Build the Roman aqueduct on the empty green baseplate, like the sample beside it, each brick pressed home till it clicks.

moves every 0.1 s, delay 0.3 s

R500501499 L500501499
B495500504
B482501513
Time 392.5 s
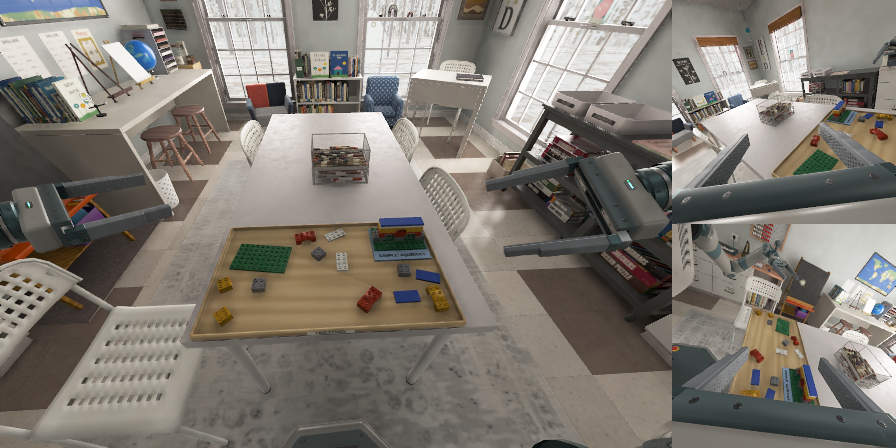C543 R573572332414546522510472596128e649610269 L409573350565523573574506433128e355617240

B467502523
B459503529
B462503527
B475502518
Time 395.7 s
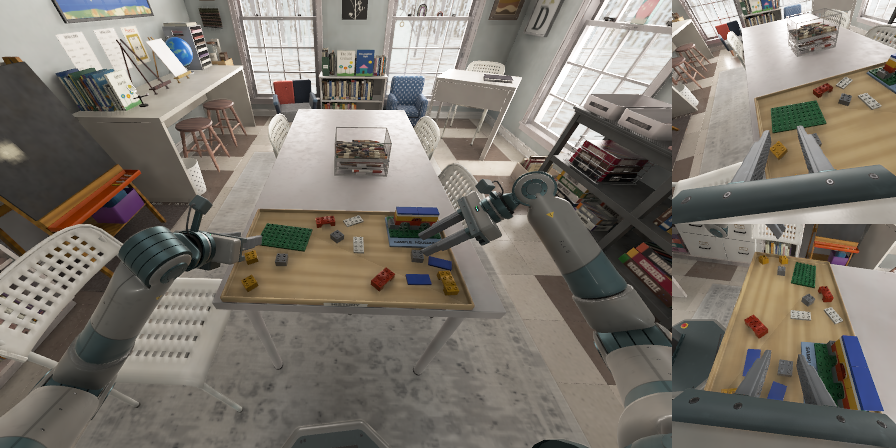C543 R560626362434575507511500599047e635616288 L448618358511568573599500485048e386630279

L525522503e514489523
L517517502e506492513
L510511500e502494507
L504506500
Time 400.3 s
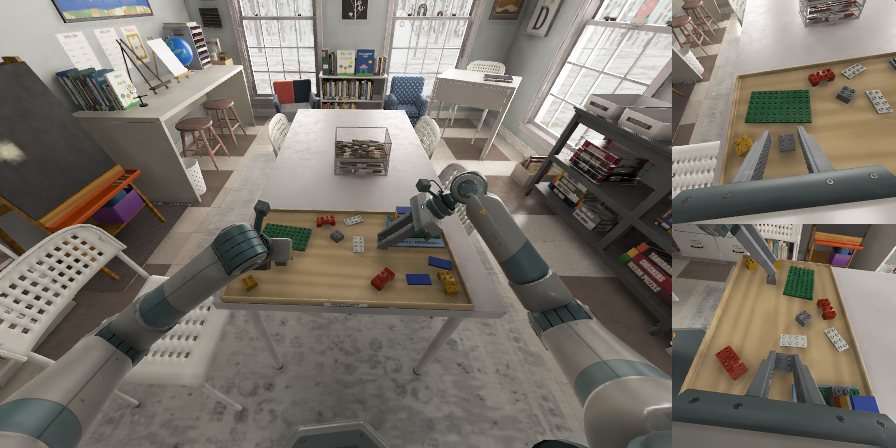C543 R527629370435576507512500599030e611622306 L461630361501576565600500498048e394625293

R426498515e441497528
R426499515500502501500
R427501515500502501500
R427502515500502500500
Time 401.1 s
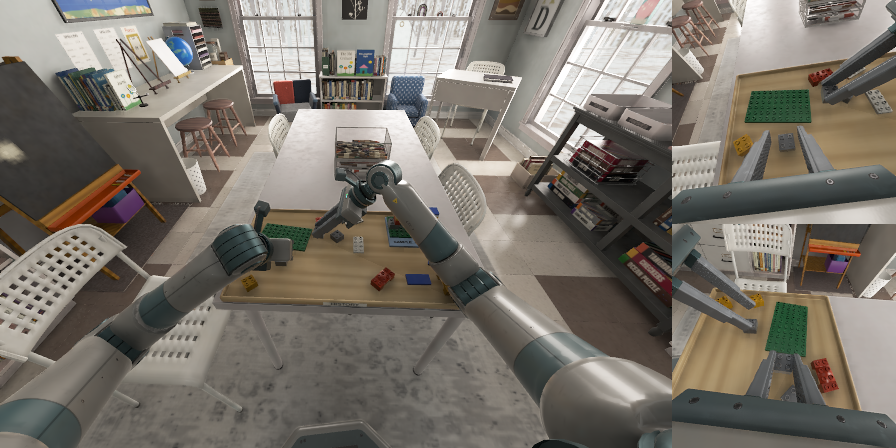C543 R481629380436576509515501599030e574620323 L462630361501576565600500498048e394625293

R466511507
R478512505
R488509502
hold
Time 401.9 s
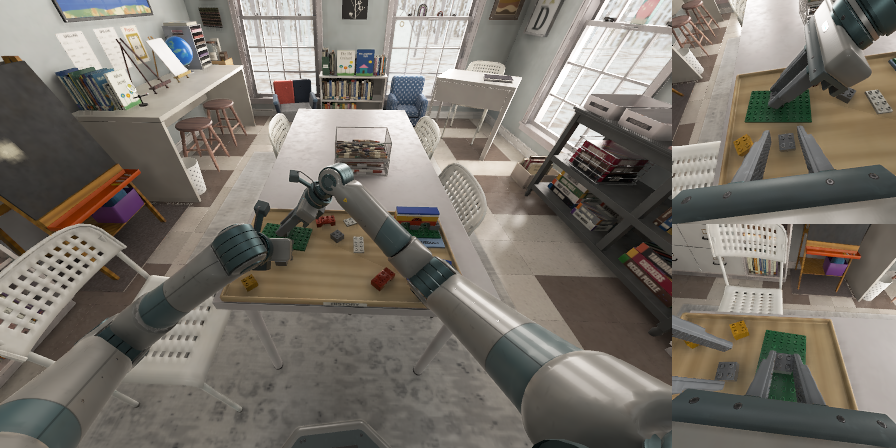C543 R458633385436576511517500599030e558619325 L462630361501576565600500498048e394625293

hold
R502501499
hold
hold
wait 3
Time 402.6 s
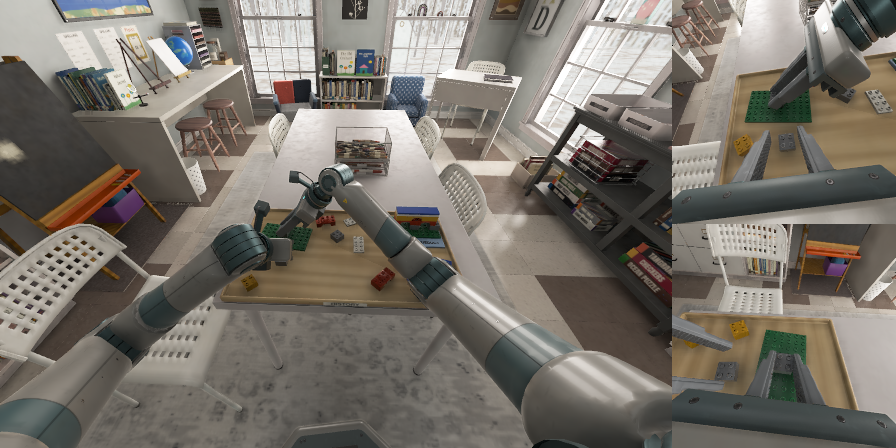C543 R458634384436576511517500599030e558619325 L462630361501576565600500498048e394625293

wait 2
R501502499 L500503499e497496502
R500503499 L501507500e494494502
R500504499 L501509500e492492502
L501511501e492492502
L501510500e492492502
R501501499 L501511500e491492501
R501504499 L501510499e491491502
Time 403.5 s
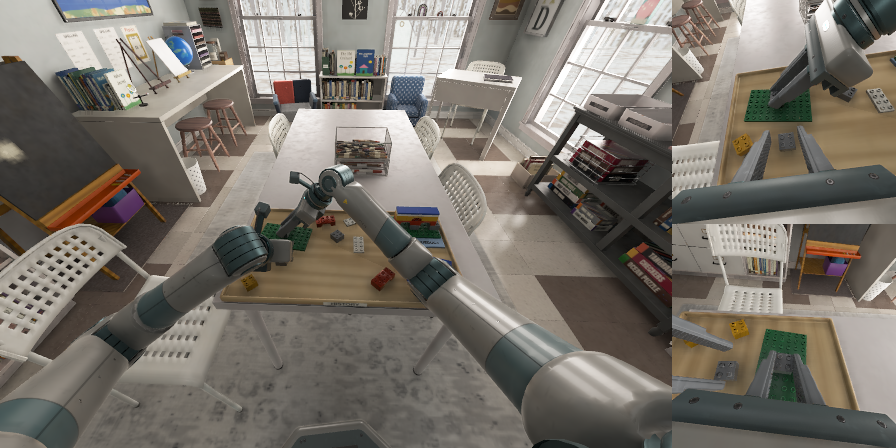C543 R458634384436576511517500599030e558619324 L462631361501576565600500498048e393624293

R501507499 L500510499e491490502
R501512499 L500508499e492490503
R501516499 L500506500e493489504
R501522499 L500505500e493488505
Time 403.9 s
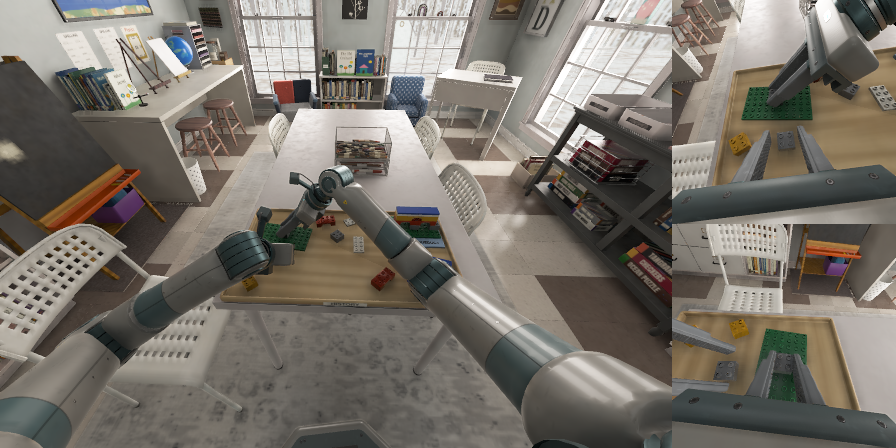C543 R458635384436576511516500599030e558619324 L462635361501576565600500498048e390622293

R501523499 L501505500e493488506
R501521499 Le494488506
R501517499 Le494488507
R501510499 Le494487507
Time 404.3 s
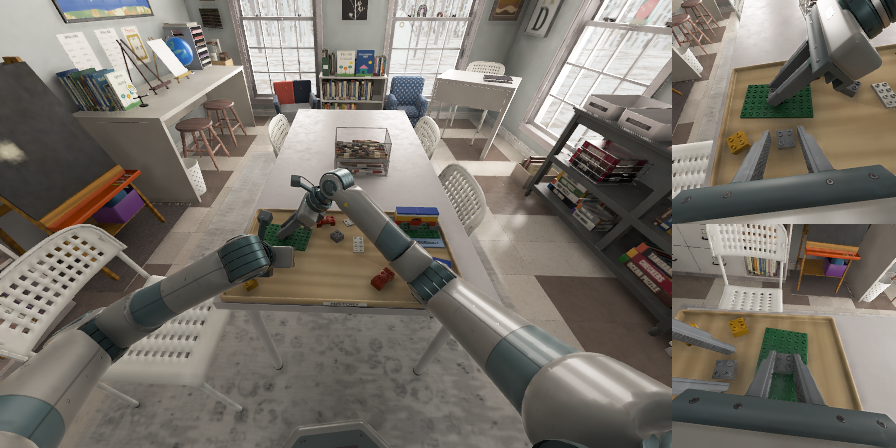C543 R458636385435575511516500599030e559621324 L462637362501576565600500498048e387619294

R501505499 Le494487507
R501503499 L500501500
hold
hold
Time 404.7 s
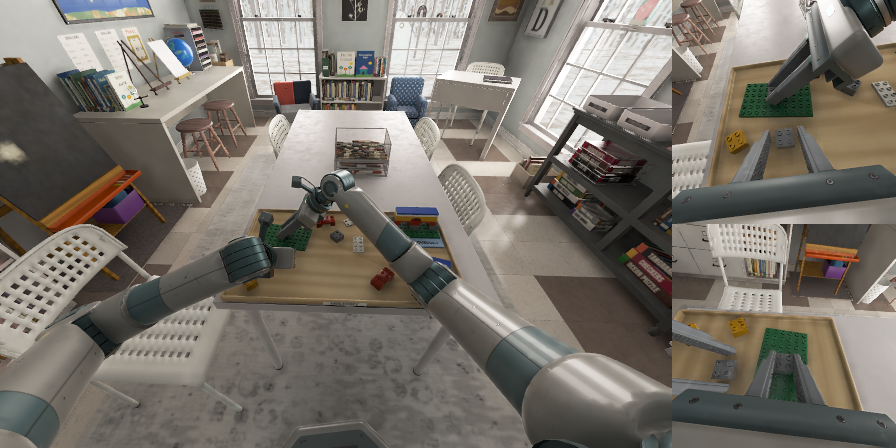C543 R458636385434574512516499599030e559621324 L462638362501576565600500498048e385616295

hold
hold
L500500499500499500460
L500501499500499500460
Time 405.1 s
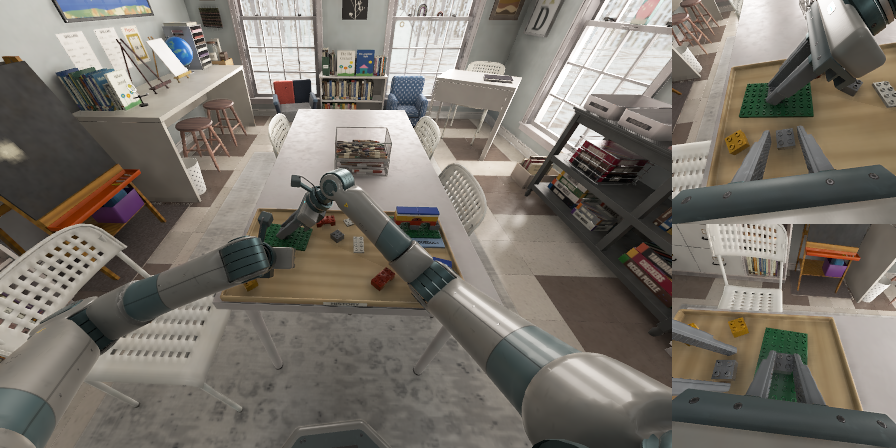C543 R458636385435575511516499599030e559621324 L462638361501576565600500498048e384614296

L501501499500500500460
L501501500500500500490
L501501500500500500490
L500501500500500500490
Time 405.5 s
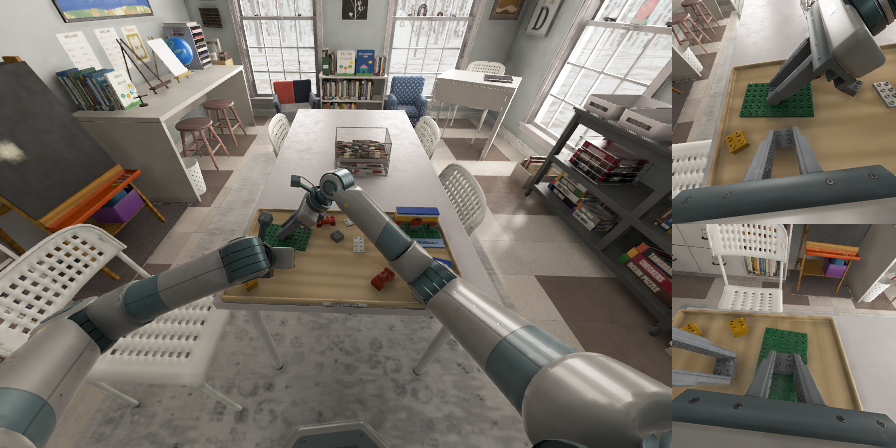C543 R458636385435575511516499599030e559621324 L462638361501576565600500499030e384614296

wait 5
L501501499
L502501499
hold
hold
hold
hold
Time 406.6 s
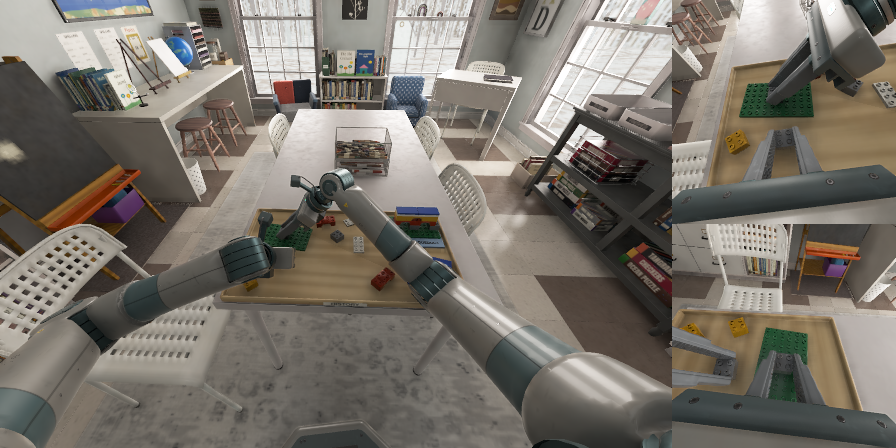C543 R458636385435575511516499599030e559621324 L462638361501576565600500499030e384614296

R501502499
R501501499499501499511
R501500499
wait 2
R500499499
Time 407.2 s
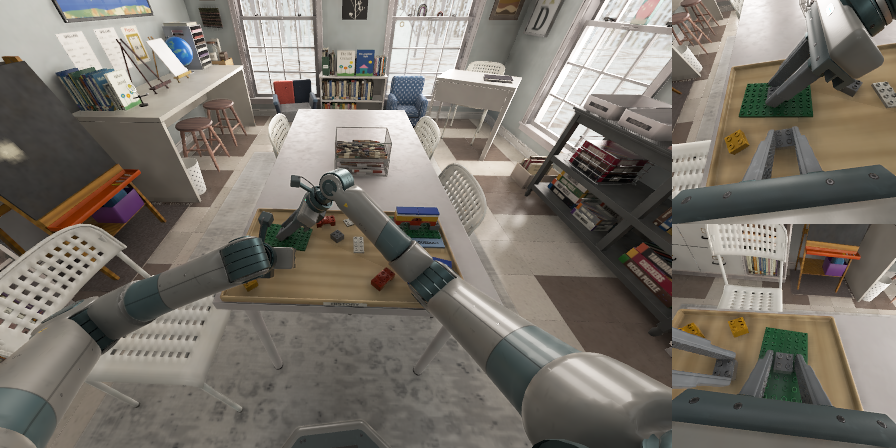C543 R458637384435576511517500599041e559620323 L462638361501576565600500499030e384614296

R500494499501499500500
R501488499501499501500
R501483499
R501483499
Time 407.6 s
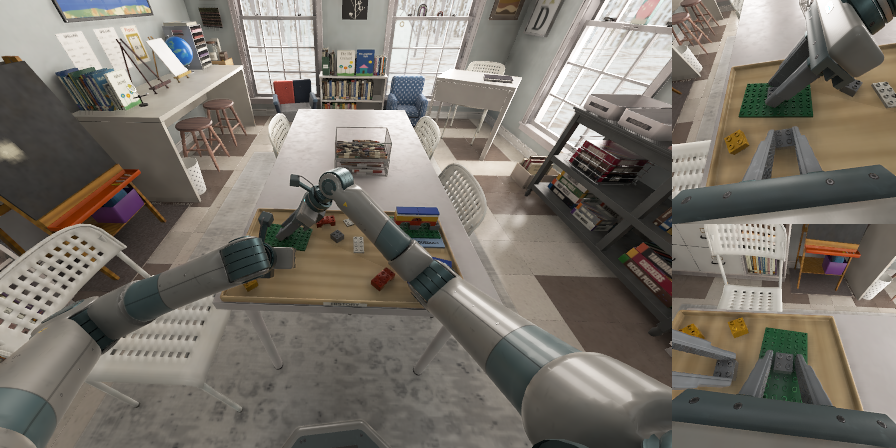C543 R458636384436576511517500599041e559620324 L462638361501576565600500499030e384614296

R501487499
hold
hold
hold
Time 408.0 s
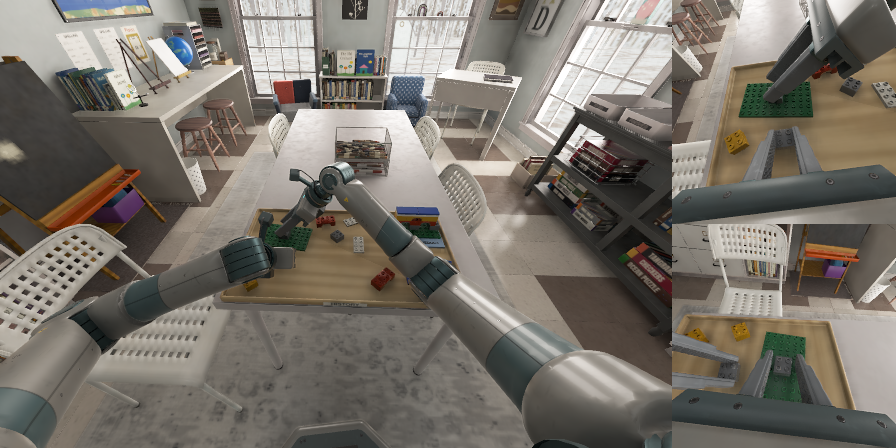C543 R458631384435575511516499599041e559618325 L462638361501576565600500499030e384614296

R500500500500500500471
hold
hold
hold
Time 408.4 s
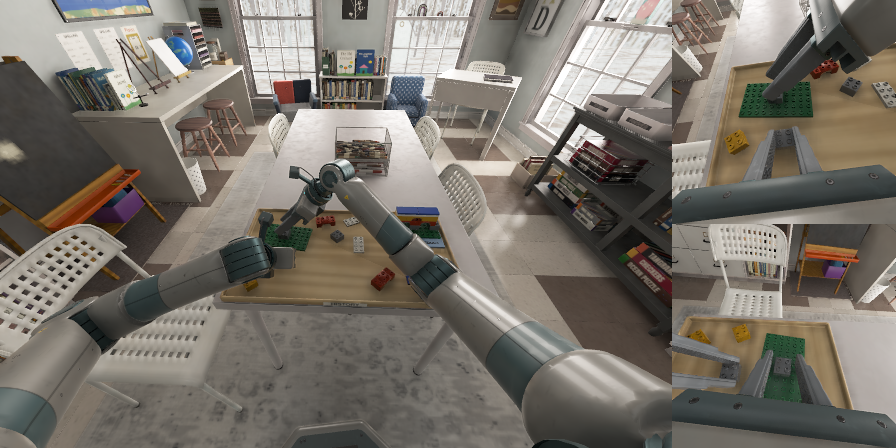C543 R458630384435575511516499599041e559618326 L462638361501576565600500499030e384614296

R501502499
R501507499
R501513499
R501518499
R501522499e498509494
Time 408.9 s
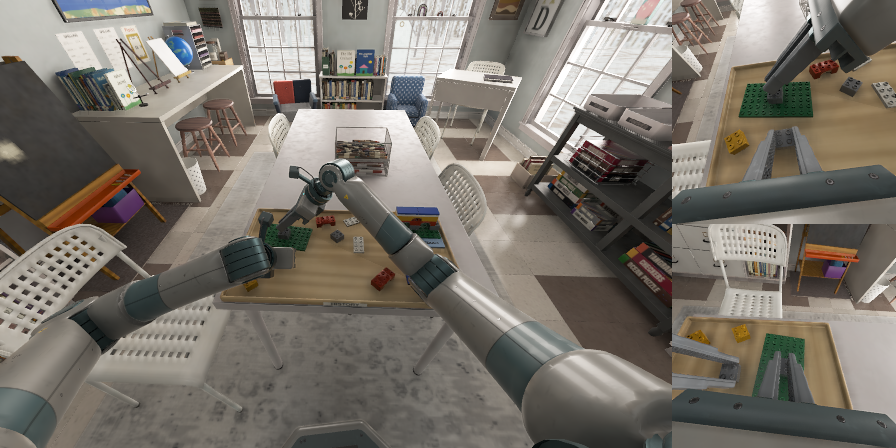C543 R458630384435575511516499599012e559617326 L462638361501576565600500499030e384614296

R501524499e498510493
R501530499e498511492
hold
R501528499
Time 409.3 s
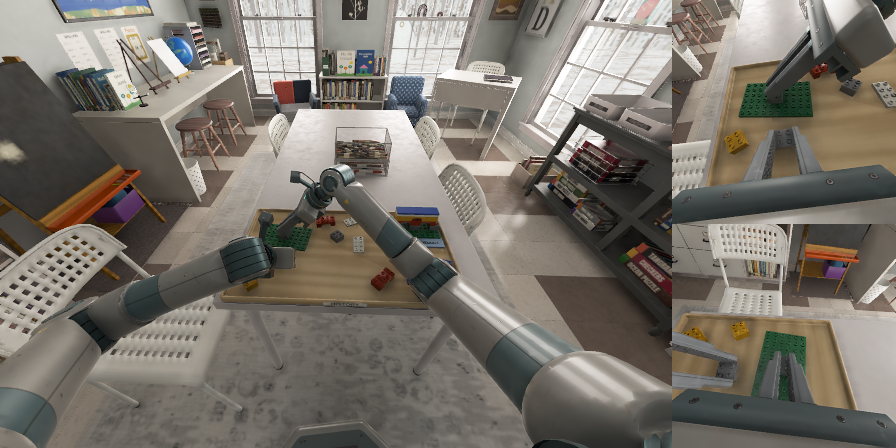C543 R458633385434574512516499599012e559620325 L462638361501576565600500499030e384614296

R501521499
R501514499
R501508499
R501504499
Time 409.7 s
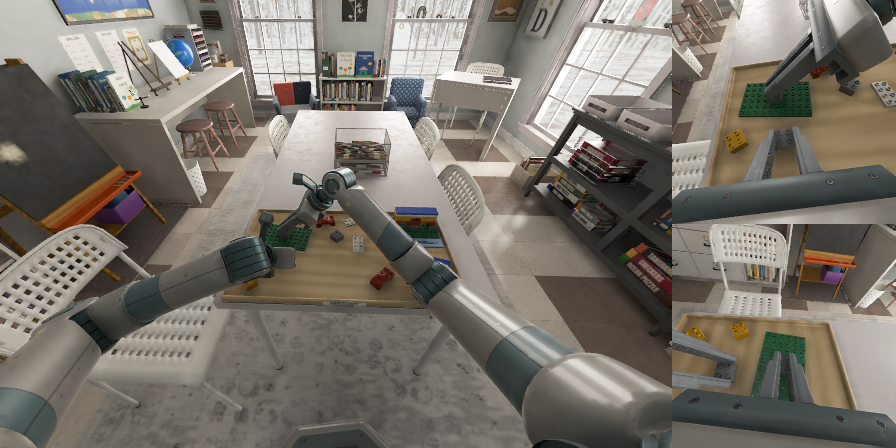C543 R458633386432572512516498599012e559621325 L462638362501576565600500499030e384614297

R501503499
hold
hold
R501501499500500499500
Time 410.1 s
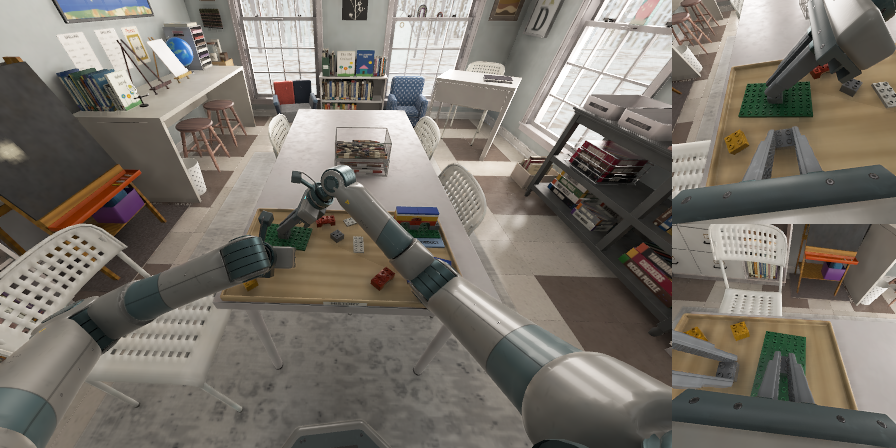C543 R458633385434574511516499599012e559620325 L462637362501576565600500499030e384614296

R501498499
R501495499
R502491499 L500500500
R506487499 L499495502
R513484499500501500500 L496488507
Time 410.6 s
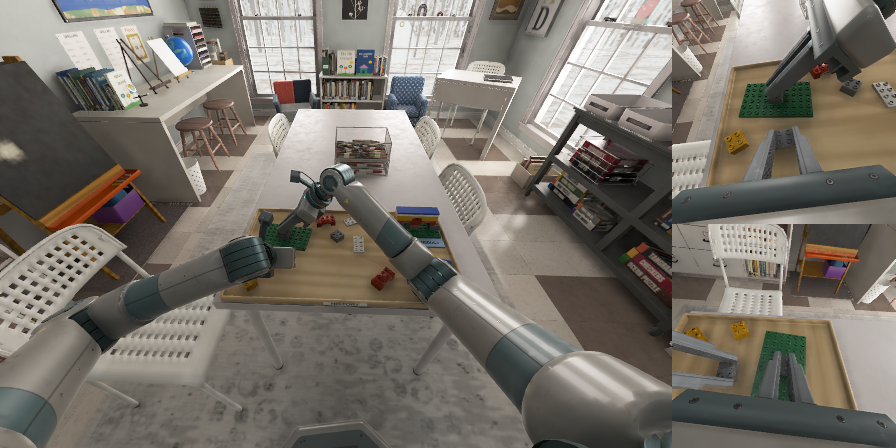C543 R458633384435575511516499599012e559619325 L462637361501576565600500499030e384614296

R526485499500507500500e516501499 L490481517500502500500
R537488499500514500500e524509493 L483478529500504500500
R545493498500520500500e529516487 L475478539500507500500
R547497499500524501536 L471480547500508500500
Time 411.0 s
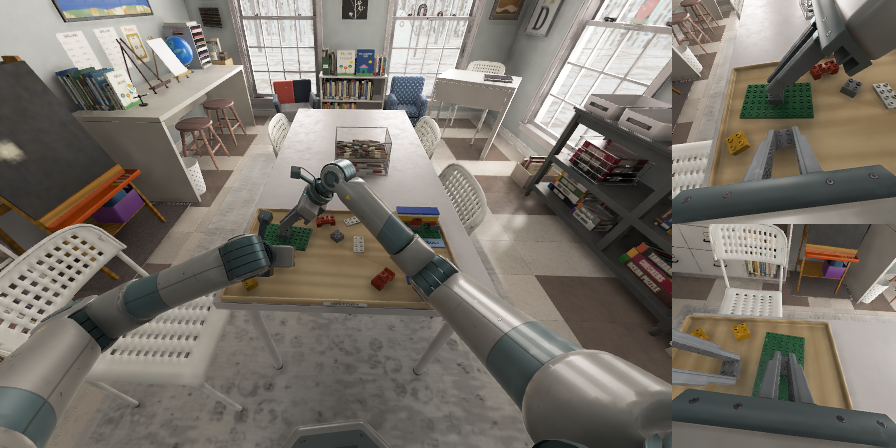C543 R460629384435575511516499599012e560618326 L462636362501576565600500499030e384613296

R548499499500526501500 L469486548501508500500
R549502499500526501500 L471493546501508500500
R501503502500500500500 L503502500500500500500
hold
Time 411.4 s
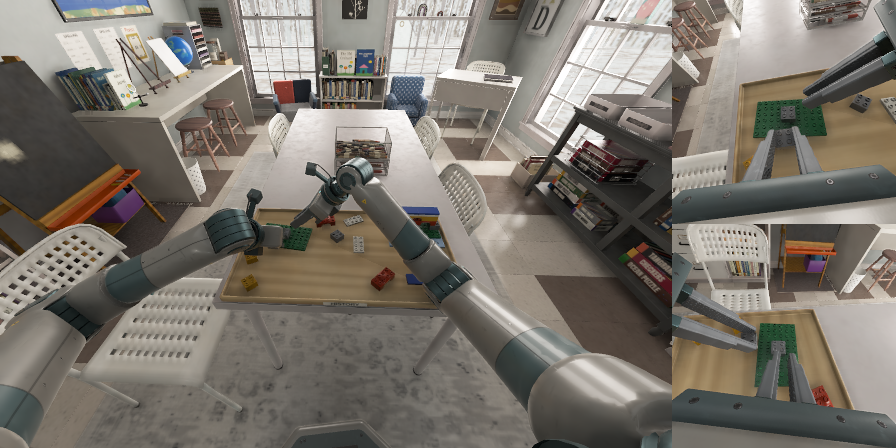C543 R474625385439575526538498593044e571623322 L454629375505577564600500492030e377603297

hold
R502501500
hold
R501502501
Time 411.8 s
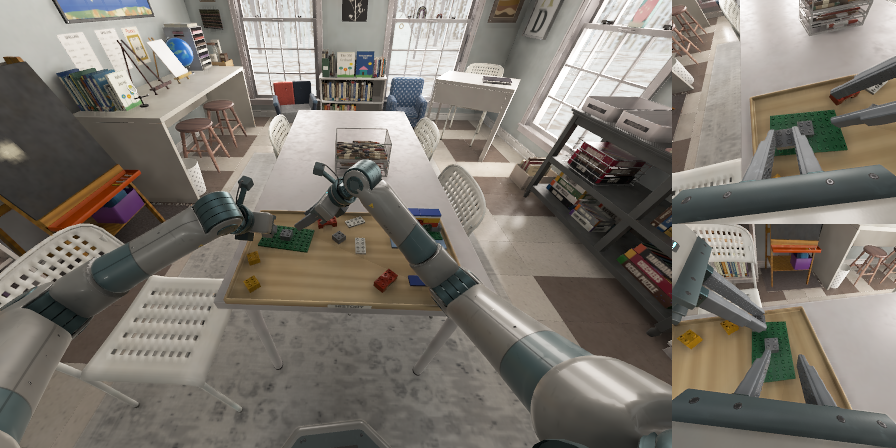C543 R476624386440574529541498591048e571623323 L452628378507576564599500490030e377604298

Re503495504
Re507492506
Re511489506
hold
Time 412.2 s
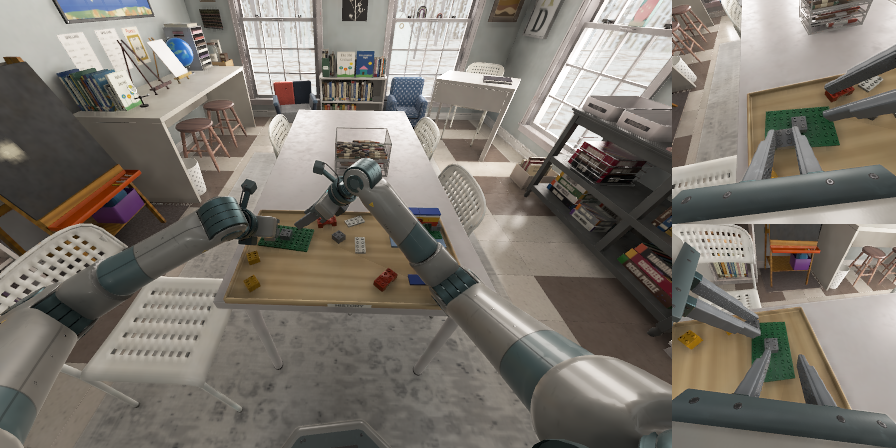C543 R476624386440574529541498591048e571622323 L453628377506576564600500491030e377604298

hold
hold
hold
hold
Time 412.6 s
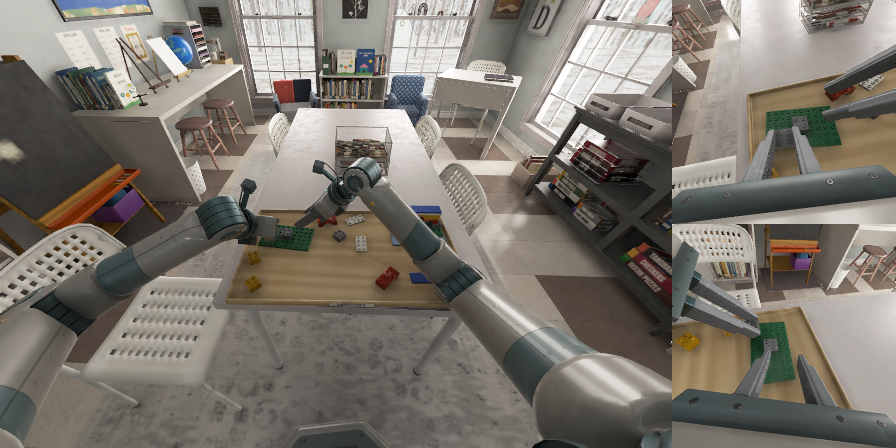C543 R475624385440574528541498591048e573620323 L452628376506577564600500491030e377604296

L501502499
hold
Re499495499 Le502496500
Re500493497 Le501493498
Re501490495 Le501491497
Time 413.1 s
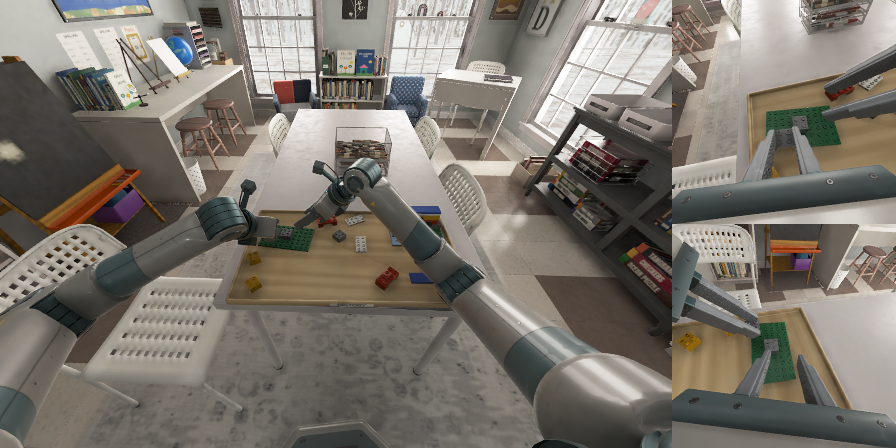C543 R475624385440574528541498591048e574620323 L453628376506577564600500491030e377604297

Re501489494 L500502499e501490495
Re501488493 Le501488494
R500501499e501486492 Le501486494
Re501485491 Le501485493
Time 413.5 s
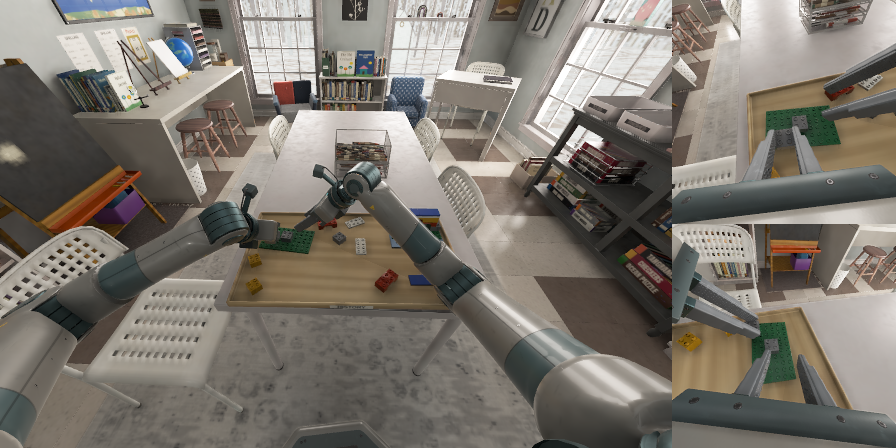C543 R475628385440575528541498591048e574622322 L453632376506577564600500491030e377606295

Re501484491 Le502485493
Re501483491 Le502484493
Re501483491 Le503484492
Re501482491 Le502483492
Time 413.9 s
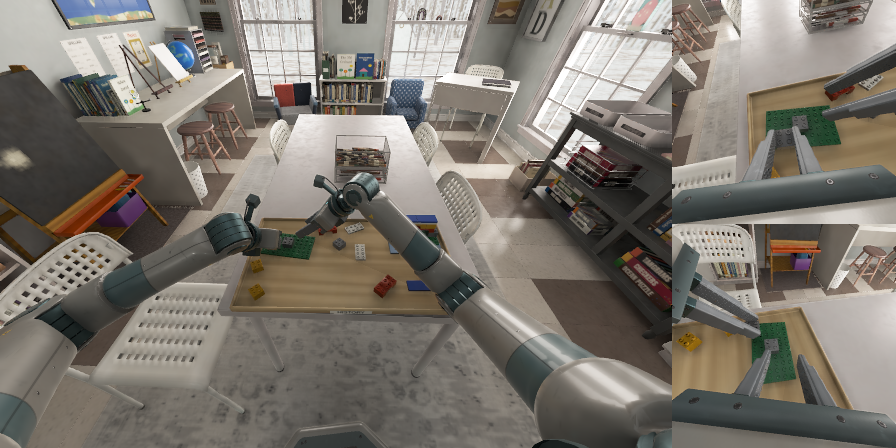C543 R475634385440574528541498591048e575625319 L453639376506577564600500491030e377609293

Re500481491 Le503483493
Re500481491 Le503483493
Re500481492 Le504482493
Re500480492 L501501499e504482494
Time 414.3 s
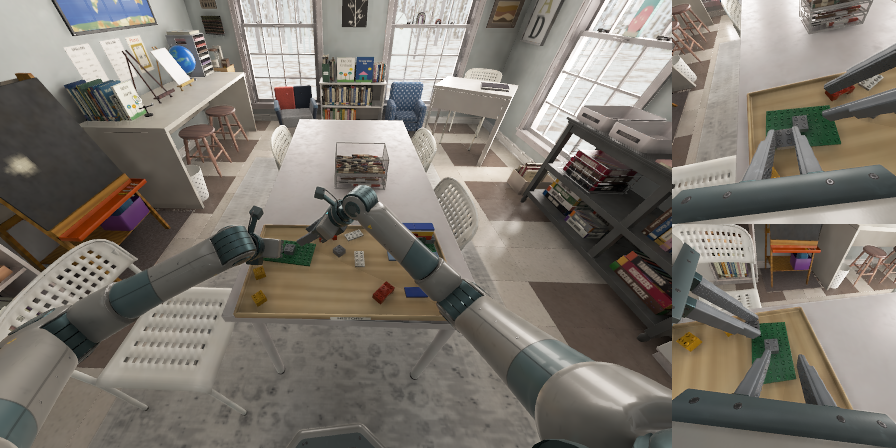C543 R475644385440575528540498591048e575629315 L453649376506577564600500491030e377613290

Re499481492 Le504483495
Re499484494 Le503485496
R501500499e499487495 L501500499e503488497
Re499489497 Le502490499
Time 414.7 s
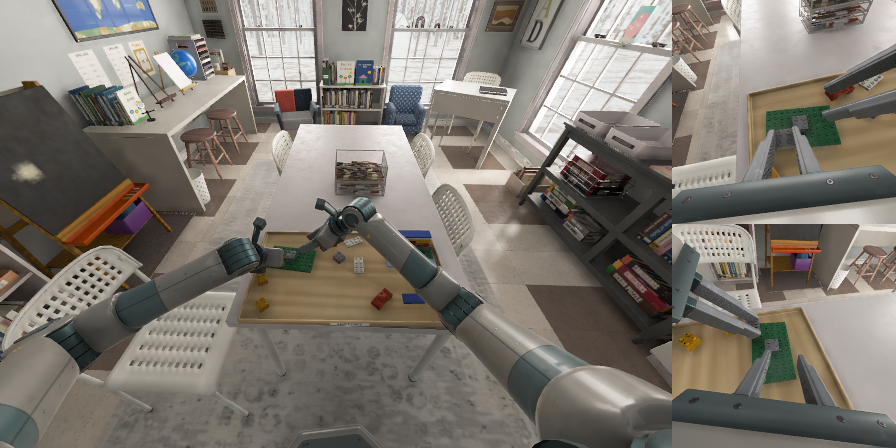C543 R475653385440575528541498591048e575632312 L453658376506577564600500491030e378617287

hold
hold
L500500499
hold
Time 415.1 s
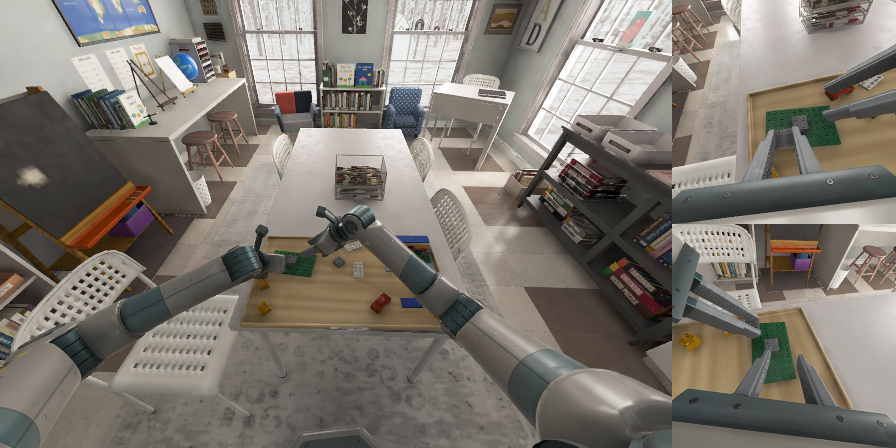C543 R475658385440575528541498591048e575634310 L453663376506577564600500491030e379619286

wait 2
R508500499500502500500 L496501507500501500500
R517501498500506500500 L492503515500502500500
R530503498500512500500 L487506524500503500500
R540505497499517501500 L485509528500504500500
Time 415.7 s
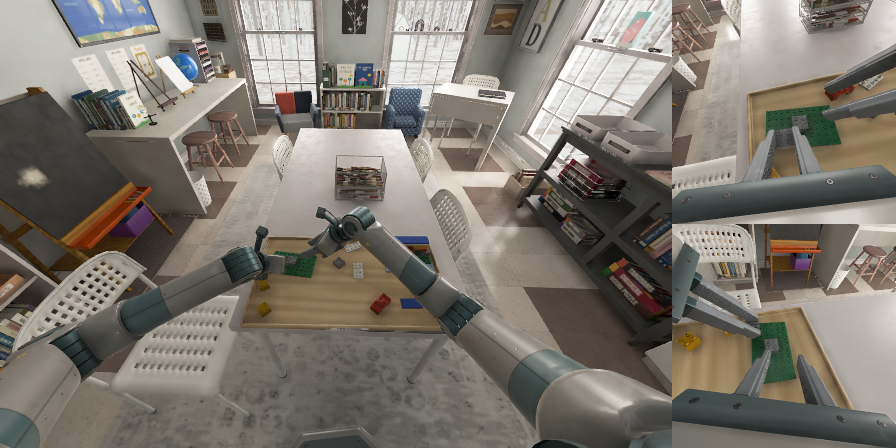C543 R475659385440575528541498591048e576634310 L453663376506577564600500490030e379619285

R547506498499521501500 L486512525
R549506497499522501500 L490512518500502500500
R546507497500522501500 L495510509
R541508498500519501500
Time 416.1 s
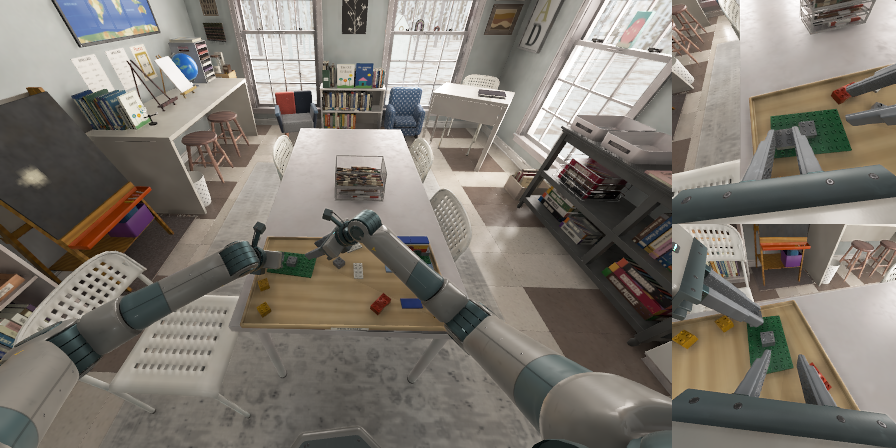C543 R485659385444574536552499585048e583637304 L449665384508577563599500487030e378617287

R531510498500513500500
R521510499500507500500
R511508499
R506505499
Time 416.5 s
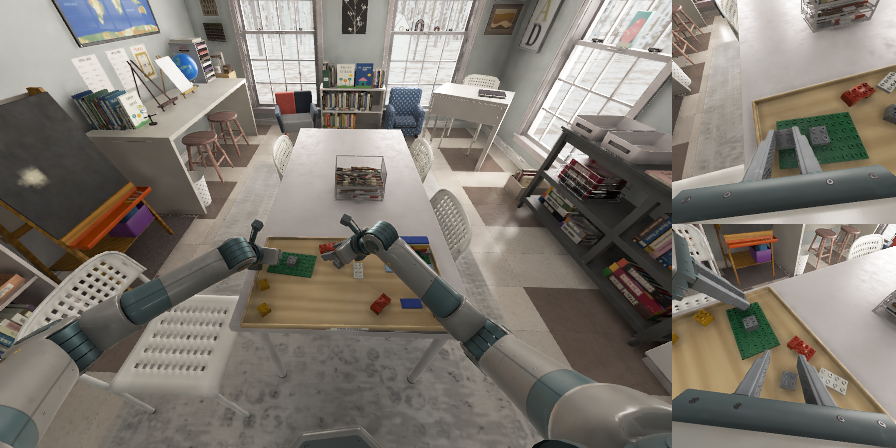C543 R499662384452574547570500571048e589642296 L447668387509577563599500486030e378617287

R502502499500501500500
R501501499 L500500499
hold
hold
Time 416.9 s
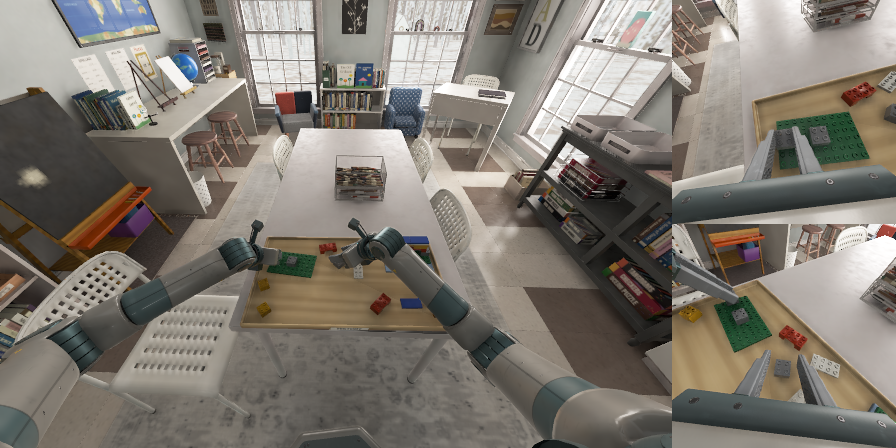C543 R502664384454574549573500568048e590642294 L447668387509577563599500486030e378617287

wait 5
R500504499 L500502500
R500508500 L501504500
R500512500 L501505500500501500500
R500512500
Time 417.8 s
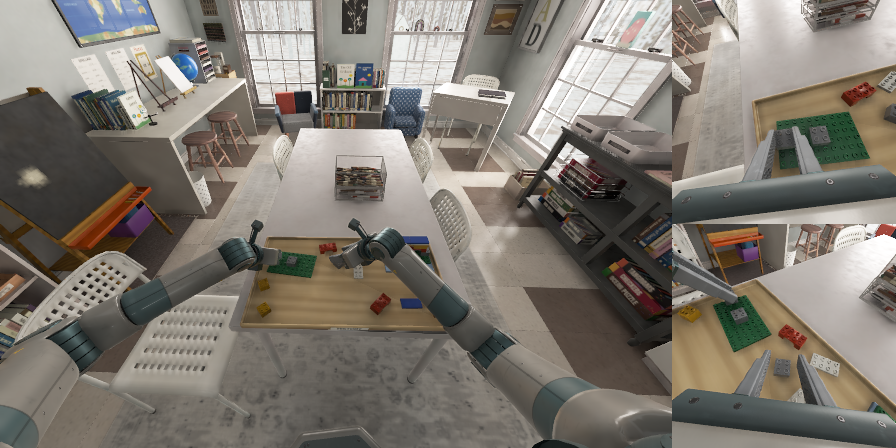C543 R503664384454574549573500568048e590643294 L446668387509577563599500486030e378617287

R500512500
R500511499 L500502499
R501511499 L500504499
R501509499 L500508499
